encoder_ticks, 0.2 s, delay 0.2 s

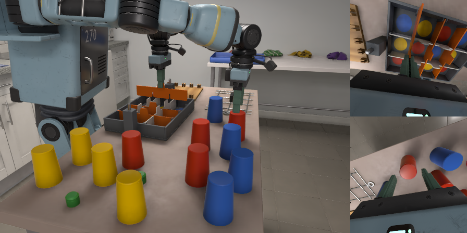R joints 97 16 -107 50 -79 76 -133, 600 -183 116, 0 0 -100, -25 -97 0, 67. L joints 104 17 -110 115 -92 71 -97, 321 29 121, -1 0 -100, -26 -97 0, 2. Torso joints 516. Base. Camera 483 -964 386, -10 92 -37, 99 10 -1
3150,2235,827,2618,1147,2915,534,67,3228,2237,795,3356,999,2855,941,2,516,0,0,2048

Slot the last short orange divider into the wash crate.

3149,2235,827,2617,1147,2915,533,67,3214,2233,784,3350,981,2846,947,0,516,0,0,2048
